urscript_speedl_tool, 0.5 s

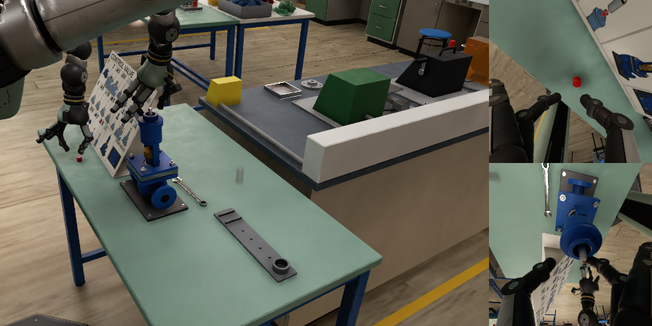R -214 507 1136, -19 97 18, -67 0 -75, 46, tips 0 -33 145, 23 102 130, 0 31 146, -23 101 130. L -489 726 1276, -7 99 -15, 98 4 -19, 29, tips 0 24 145, 23 -100 131, 0 -22 146, -23 -103 129. Base. Camera 778, 4 50 86, 100 -7 0

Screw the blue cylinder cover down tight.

speedl(in_tool([0.090, 0.044, -0.025, 0.00, 0.00, 0.00]), a=5) # right
rq_move(162) # right
set_thumb([0.000, 0.002, 0.001]) # right
set_index([0.000, 0.000, 0.000]) # right
set_middle([0.000, 0.008, 0.001]) # right
set_ring([0.000, 0.000, 0.000]) # right
speedl(in_tool([-0.001, 0.000, 0.000, 0.00, 0.00, 0.00]), a=5) # left
rq_move(195) # left
set_thumb([0.000, 0.000, 0.000]) # left
set_index([0.000, 0.000, 0.000]) # left
set_middle([0.000, 0.000, 0.000]) # left
set_ring([0.000, 0.000, 0.000]) # left
set_base([0.001, 0.000, 0.000])
